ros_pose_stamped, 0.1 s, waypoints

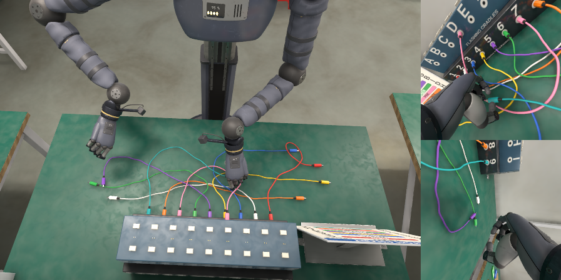R 368 -431 910, 16 -67 -72, 97 24 -1, 10, tips 17 29 106, 18 65 108, 7 43 74, -10 40 66, -21 39 60. L 429 53 820, -4 10 -99, -100 -7 3, 10, tips 17 -29 106, 17 -64 108, 7 -43 74, -10 -41 65, -21 -39 59. Base. Camera 791 -37 1760, -49 1 -87, -2 100 2
right_pose: {position: {x: 0.3676, y: -0.4314, z: 0.9099}, orientation: {x: 0.572, y: 0.730, z: -0.233, w: 0.292}}
right_gripper: {position: 0.0097}
right_thumb: {thumb_x: 0.0172, thumb_y: 0.0292, thumb_z: 0.1063}
right_index: {index_x: 0.0177, index_y: 0.0646, index_z: 0.1081}
right_middle: {middle_x: 0.0067, middle_y: 0.0432, middle_z: 0.0742}
right_ring: {ring_x: -0.0099, ring_y: 0.0403, ring_z: 0.0659}
right_little: {little_x: -0.0210, little_y: 0.0389, little_z: 0.0595}
left_pose: {position: {x: 0.4294, y: 0.0529, z: 0.8202}, orientation: {x: -0.730, y: 0.682, z: 0.050, w: 0.023}}
left_gripper: {position: 0.0097}
left_thumb: {thumb_x: 0.0175, thumb_y: -0.0290, thumb_z: 0.1063}
left_index: {index_x: 0.0175, index_y: -0.0644, index_z: 0.1081}
left_middle: {middle_x: 0.0067, middle_y: -0.0429, middle_z: 0.0736}
left_ring: {ring_x: -0.0100, ring_y: -0.0405, ring_z: 0.0653}
left_little: {little_x: -0.0214, little_y: -0.0392, little_z: 0.0595}
base: {forward: 0.0000, left: 0.0000, turn_left: 0.000}

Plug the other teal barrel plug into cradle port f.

right_pose: {position: {x: 0.3683, y: -0.4305, z: 0.9105}, orientation: {x: 0.567, y: 0.734, z: -0.230, w: 0.296}}
right_gripper: {position: 0.0104}
right_thumb: {thumb_x: 0.0171, thumb_y: 0.0290, thumb_z: 0.1071}
right_middle: {middle_x: 0.0066, middle_y: 0.0433, middle_z: 0.0743}
right_ring: {ring_x: -0.0099, ring_y: 0.0400, ring_z: 0.0651}
right_little: {little_x: -0.0208, little_y: 0.0392, little_z: 0.0596}
left_pose: {position: {x: 0.4294, y: 0.0576, z: 0.8376}, orientation: {x: -0.724, y: 0.674, z: 0.118, w: 0.093}}
left_gripper: {position: 0.0106}
left_thumb: {thumb_x: 0.0174, thumb_y: -0.0288, thumb_z: 0.1062}
left_index: {index_x: 0.0174, index_y: -0.0641, index_z: 0.1081}
left_middle: {middle_x: 0.0066, middle_y: -0.0430, middle_z: 0.0737}
left_ring: {ring_x: -0.0101, ring_y: -0.0405, ring_z: 0.0652}
left_little: {little_x: -0.0207, little_y: -0.0395, little_z: 0.0595}
